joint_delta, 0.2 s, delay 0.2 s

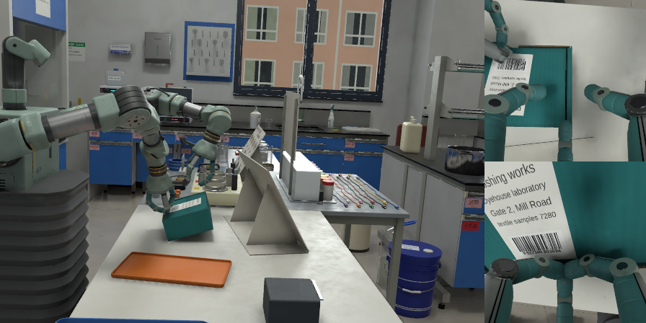R joints 111 -12 -122 91 -88 48 31, 439 181 920, 12 25 -96, -60 -75 -27, 0, tips 0 -8 131, 7 3 132, -6 3 132. L joints 111 34 -125 65 -94 120 107, 524 312 1011, -37 -4 -93, -55 82 18, 52, tips 0 34 146, 29 -17 147, -30 -17 147. Torso joints 355. Base. Camera 638 -1428 1389, 3 98 -17, 100 -3 5

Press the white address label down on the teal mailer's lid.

R488502501476511508469500t500501500i498500499m502498498 L500500500499500500499501i501500500m500500500 B500500500
